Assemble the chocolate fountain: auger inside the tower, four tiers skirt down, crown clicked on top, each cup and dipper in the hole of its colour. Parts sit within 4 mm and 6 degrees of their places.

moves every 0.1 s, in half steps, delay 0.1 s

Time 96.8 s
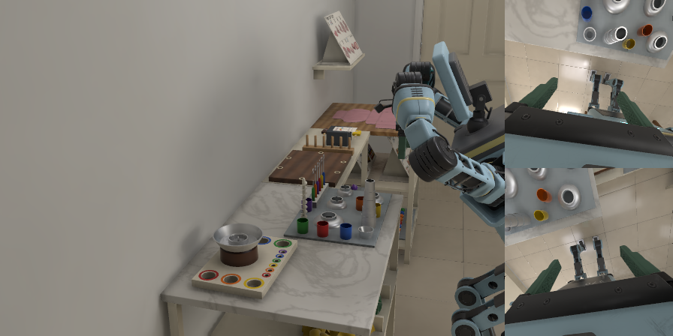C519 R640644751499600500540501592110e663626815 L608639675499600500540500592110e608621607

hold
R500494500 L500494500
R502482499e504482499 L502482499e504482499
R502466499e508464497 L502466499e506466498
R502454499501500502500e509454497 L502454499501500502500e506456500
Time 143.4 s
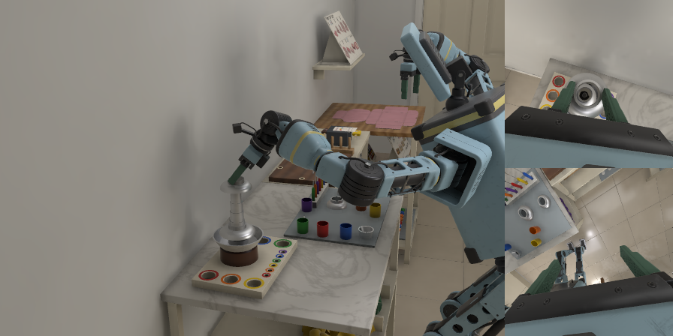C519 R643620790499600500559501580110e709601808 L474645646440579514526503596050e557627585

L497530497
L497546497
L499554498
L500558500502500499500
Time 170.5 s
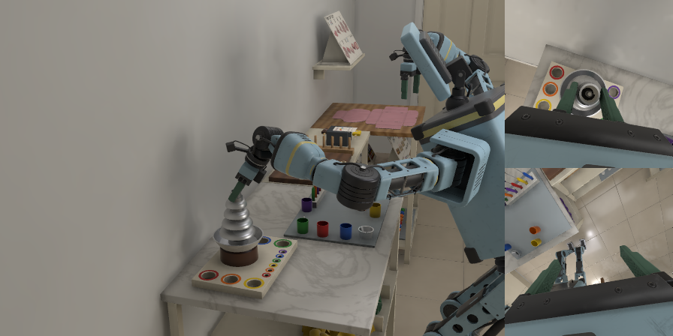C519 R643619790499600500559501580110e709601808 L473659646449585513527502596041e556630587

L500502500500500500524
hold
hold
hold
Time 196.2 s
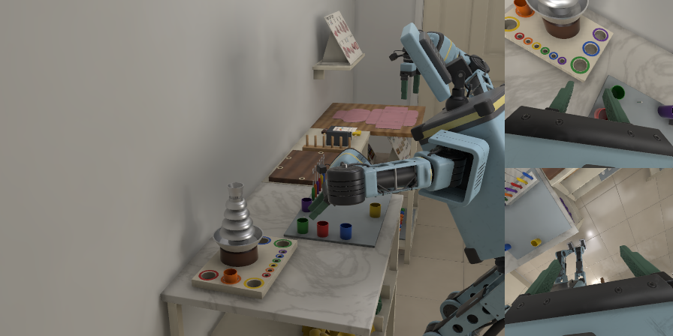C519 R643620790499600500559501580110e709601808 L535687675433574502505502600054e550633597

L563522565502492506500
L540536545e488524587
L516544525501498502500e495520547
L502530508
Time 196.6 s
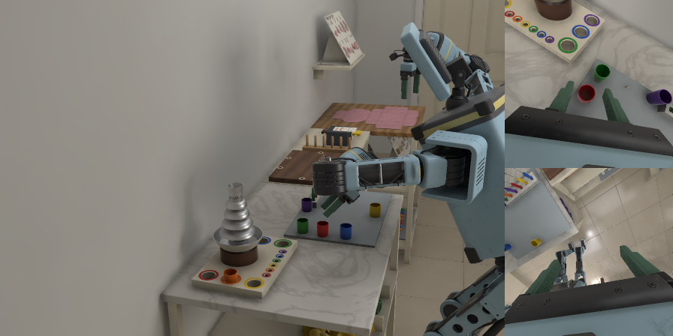C519 R644619790499600500559501580110e709601808 L546693687430571499500502600054e543637623

L501512502
hold
L500500500
L498504499
L489520497
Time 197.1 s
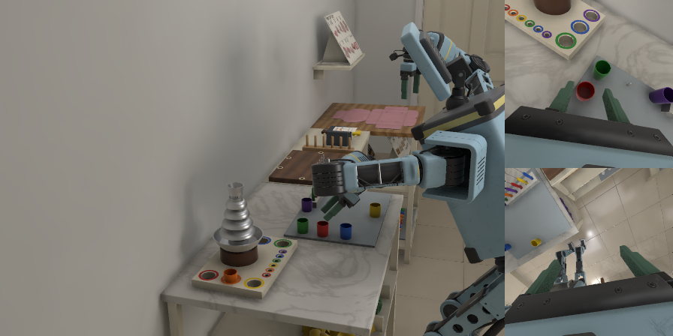C519 R644620790499600500559501580110e709601808 L547696687430571499500501600054e543639625

L482538497
L487544498
L495540497
L500524500
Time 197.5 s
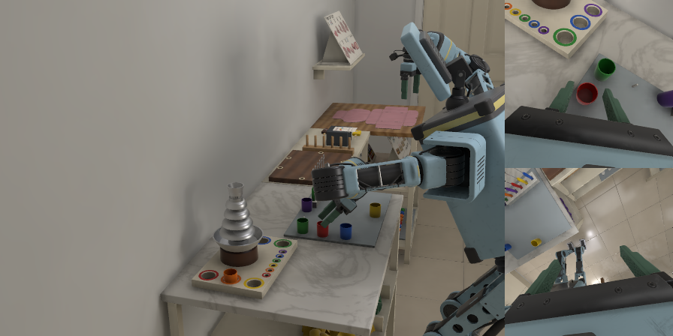C519 R643619790499600500559501580110e709601808 L544702687430571499500502600054e543643624

hold
hold
hold
L500500500499498498481
hold
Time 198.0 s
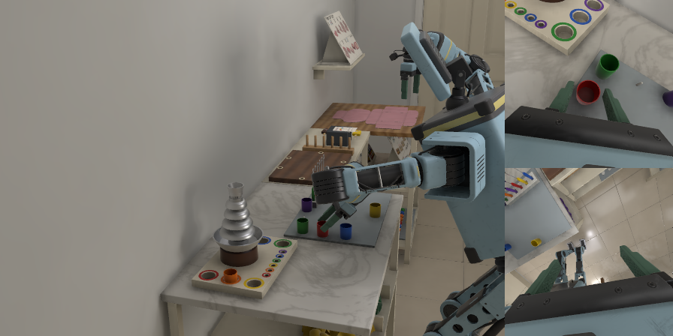C519 R643619790499600500559501580110e709601808 L544705687430571499500501600054e543644624

L500500500500500500500
hold
hold
L501500498500500500495
hold
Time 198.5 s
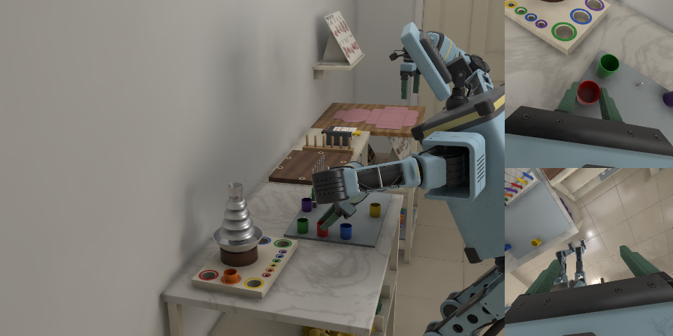C519 R643619790499600500559501580110e709601808 L544705687430572499500501600038e543644624

L500500500
hold
L498486501e498484499
L497458497e497468490
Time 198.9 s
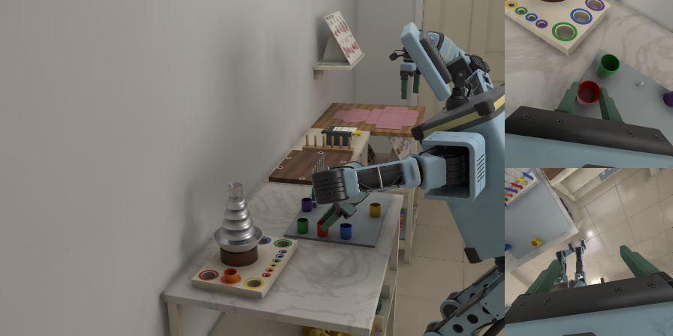C519 R643620790499600500559501580110e709601808 L544705687430572499500502600038e543644624

L482442482500504500500
L460444457500510500500
L445452439500514500500
L436458429500516500500
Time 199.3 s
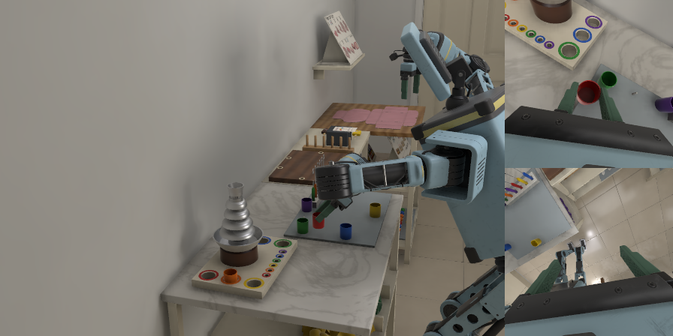C519 R644620790499600500559501580110e709601808 L538694681430572502505502600038e544637614

L433462426500516500500e558480364
L431462426501516502500
L428464425502516501500
L428468425500516500500
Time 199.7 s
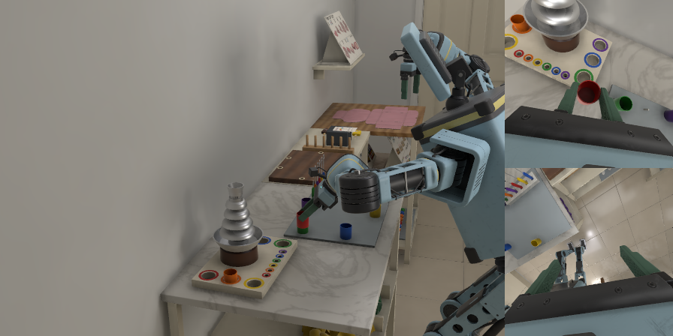C519 R644620790499600500559501580110e709601808 L523686664431572511517502599038e556633585

L428470425500516500500
L426472426500518500500
L424474424501518502500
L424476424501516502500
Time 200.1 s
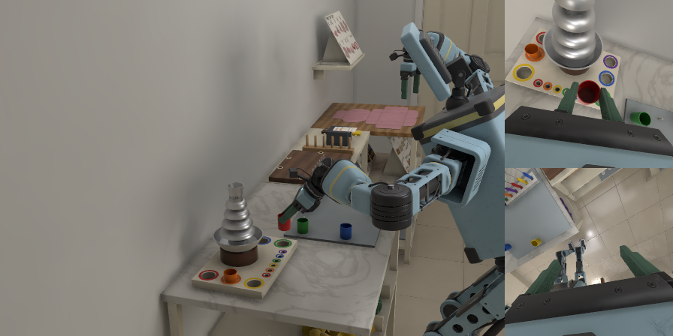C519 R643620790499600500559501580110e709601808 L507679648434572519529501596038e572636567

L424478424500516500500
L424476424500518500500
L424478426498518501500e510504497
L423482429499516502500e497504503
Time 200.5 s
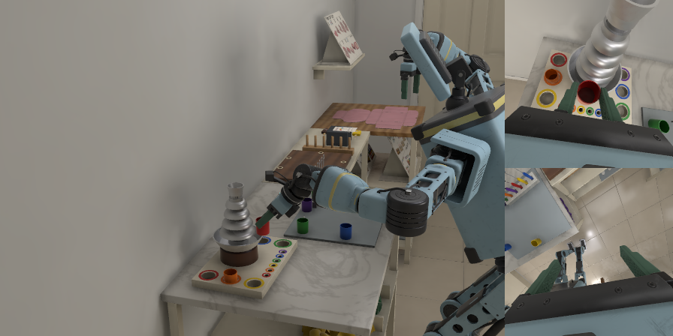C519 R643619790499600500559501580110e709601808 L493675633436572527540501592038e580638561

L417494437501518502500
L410514449500520500500
L408538471498520501500
L412558492498518501500
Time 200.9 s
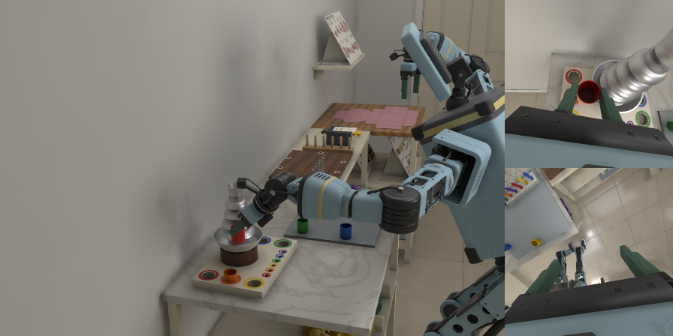C519 R644619790499600500559501580110e709601808 L472675619442573536554501584038e576637564

L419572507498516501500
L425580515498516501500
L440580515500514500500e438512581
L464574511500508500500
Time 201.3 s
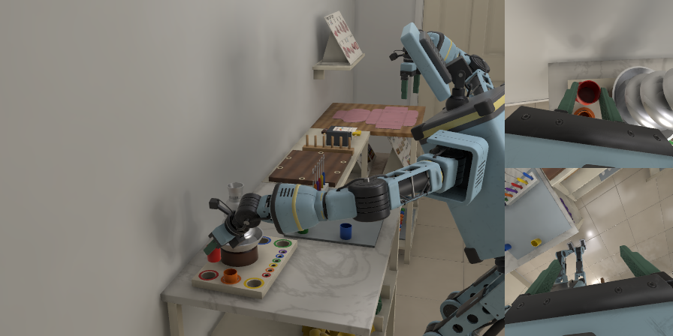C519 R644619790499600500559501580110e709601808 L455690620447573543564501577038e561636579

L485550504
L499526502
hold
hold
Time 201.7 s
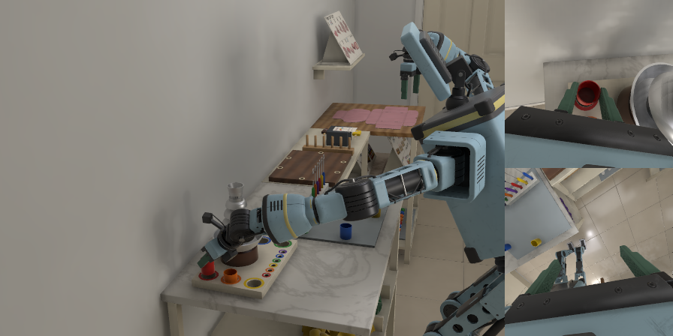C519 R643619790499600500559501580110e709601808 L452699621447573544565501576038e555640587

hold
L500506500
L502512499498500501500
L502516499
L499518498
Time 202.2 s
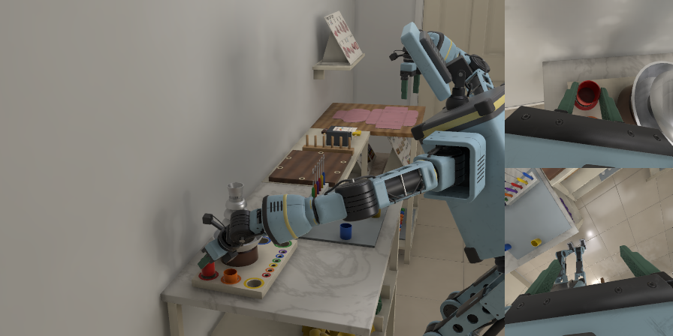C519 R643619790499600500559501580110e710601808 L452700621448573544565502576038e555640587

L500522500
L500524500
L500520500
L500514500
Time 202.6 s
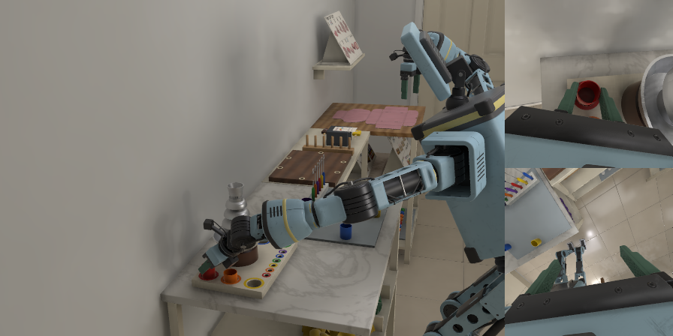C519 R643620790499600500559501580110e710601808 L452705621447573544566502575038e555642588

hold
hold
hold
L499500498500500500516
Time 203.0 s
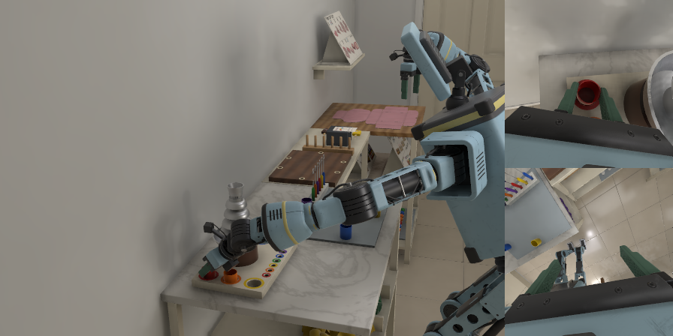C519 R643619790499600500559501580110e710601808 L452707621447573544566502575038e554643589

hold
hold
hold
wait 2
L505472496
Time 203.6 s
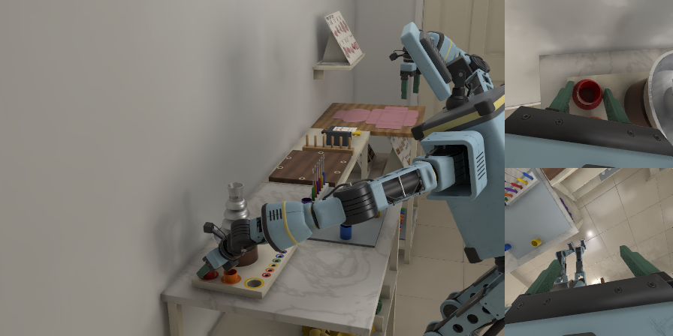C519 R643619790499600500559501580110e710601808 L452707621447573544566502575054e554643589

L516440489
L538426472499498498500
L559428460499498496500
L575436466497498497500
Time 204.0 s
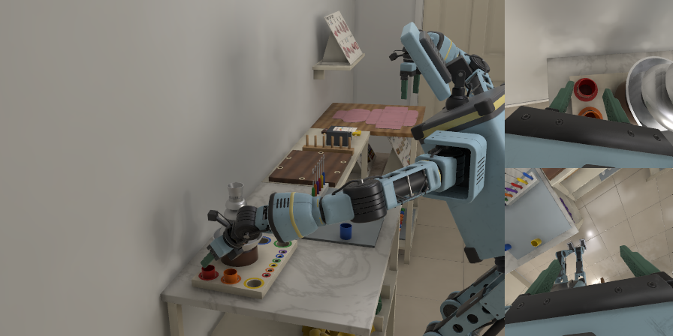C519 R643620790499600500559501580110e709601808 L458695617447574543565502576054e559638581

L585448486497498497500
L586464523497498497500
L583480557498498494500
L581492577498500494500e528506481
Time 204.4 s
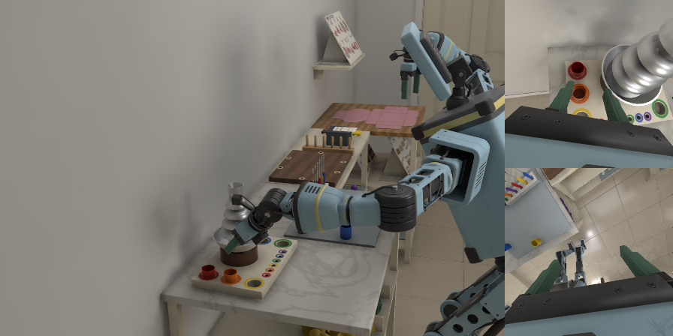C519 R644619790499600500559501580110e709601808 L475685617448575540563502578054e574636566

L578498581497500497500e518506489
L578498583497498497500e509504495
L578496581499498496500e502500501
L578498581498498494500e495498504
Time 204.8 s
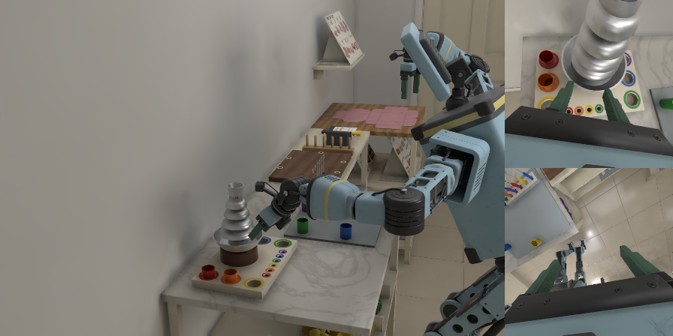C519 R643619790499600500559501580110e709601808 L492683634449577538562502579054e578637562

L576498582498498494500e484496511
L578498583496498495500e476496517
L578498581497498497500
L575498580499498496500
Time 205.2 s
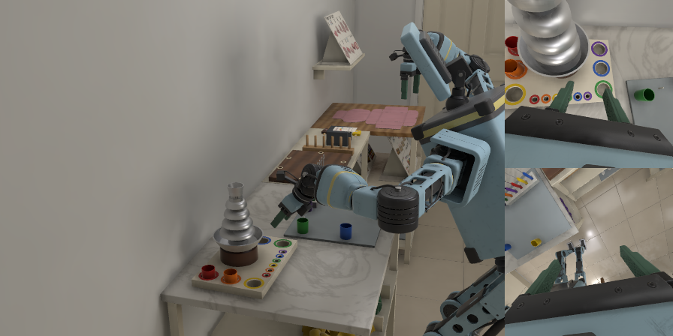C519 R643620790499600500559501580110e709601808 L509683652450579535560502580054e575637565

L575498580499498496500
L575496580499498496500
L575496580497498497500e439480564
L575496580497498497500e438474572
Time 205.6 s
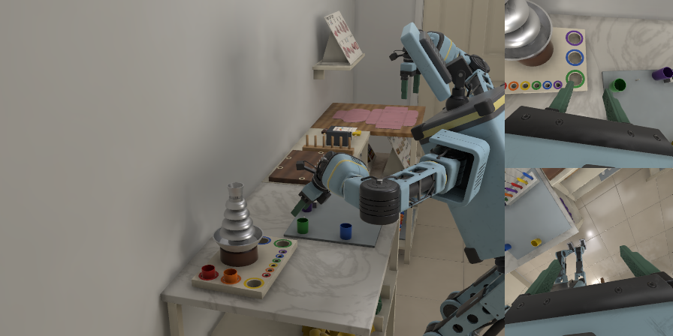C519 R643619790499600500559501580110e709601808 L526682670452581534559502581054e566635573

L575496580497498497500
L575498580498498494500
L575498580498498494500
L579500579497498497500e449476619
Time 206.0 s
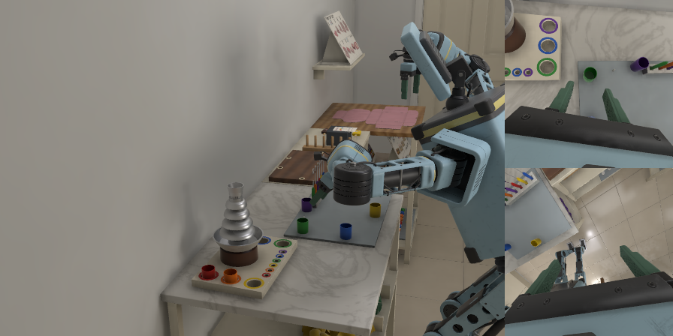C519 R643620790499600500559501580110e709601808 L542681687453582531558502582054e553630591

L582502574497498497500e460480626
L586506567497498497500e471484629
L591510561497498497500
L595512554499496496500
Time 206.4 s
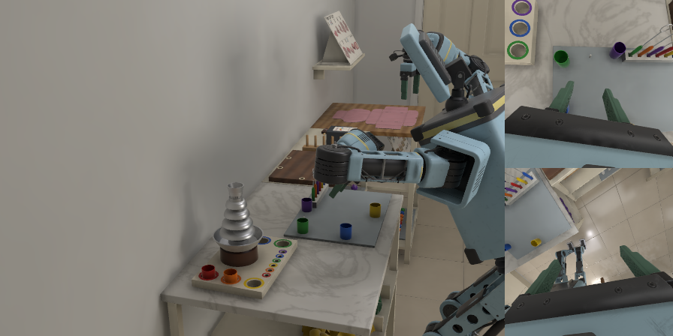C519 R643620790499600499559501580110e709602808 L560682703454584529556502583054e544626619

L599518546499496496500
L600522542497498497500
L600524537497498497500e527512630
L597526534497498497500e538516622
